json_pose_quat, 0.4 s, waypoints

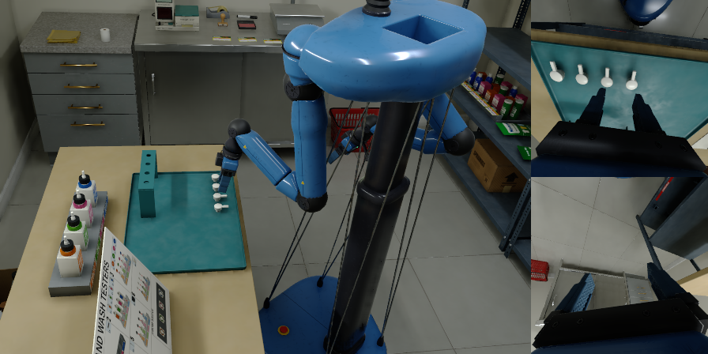R 211 -215 77, 52 0 -85, 0 100 0, 94. L 327 286 102, 15 16 -98, -76 65 -1, 48. Base. Camera -753 1225 1160, 56 -59 -58, -69 -72 7
{"right": {"position": [0.211, -0.215, 0.077], "rotation": [0.271, 0.000, 0.963, -0.001], "gripper": 0.094}, "left": {"position": [0.327, 0.286, 0.102], "rotation": [0.100, -0.416, 0.903, 0.042], "gripper": 0.048}, "base": [0.000, 0.000, 0.000]}

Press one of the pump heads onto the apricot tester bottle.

{"right": {"position": [0.211, -0.215, 0.078]}, "base": [0.001, 0.003, 0.074]}
